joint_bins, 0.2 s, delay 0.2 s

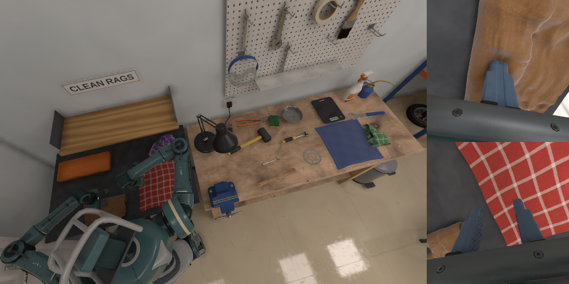R joints 98 33 -91 126 -97 93 -54, 376 -96 131, 25 -7 -97, -55 -83 -8, 40. L joints 92 41 -103 109 87 -79 -41, 423 153 32, 0 1 -100, -94 33 0, 0. Torso joints 424. Base. Camera -163 -303 1218, 41 -23 -88, -55 -83 -4

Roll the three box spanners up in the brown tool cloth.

128 128 128 128 128 128 128 93 128 126 128 125 128 128 127 0 128 128 128 128
